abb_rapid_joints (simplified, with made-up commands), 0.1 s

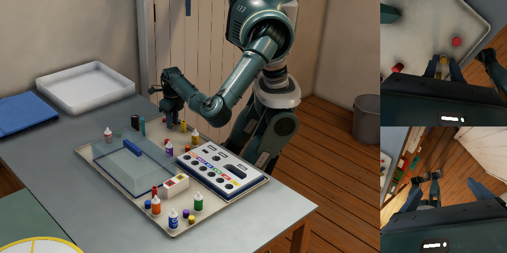R joints -7 118 27 129 123 -87 46, 306 -294 350, 0 0 -100, 0 -100 0, 110. L joints 43 37 -68 110 53 -93 31, 377 138 25, 0 0 -100, -55 -83 0, 30. Torso joints 439. Base. Camera 353 1710 985, -2 -85 -53, -100 3 0
T_ROB_R: MoveAbsJ [-6.6,118.0,27.1,128.5,123.4,-86.6,45.9], v10, fine, tool0;
T_ROB_R: g_MoveTo 110.0;
T_ROB_L: MoveAbsJ [42.7,37.0,-67.7,109.6,52.8,-93.1,30.6], v10, fine, tool0;
T_ROB_L: g_MoveTo 29.7;
Set_torso [438.7];
Set_base [0.0,0.0,0.0];

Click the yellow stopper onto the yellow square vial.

T_ROB_L: MoveAbsJ [42.7,37.2,-67.6,109.7,52.9,-93.1,30.5], v10, fine, tool0;
T_ROB_L: g_MoveTo 0.0;
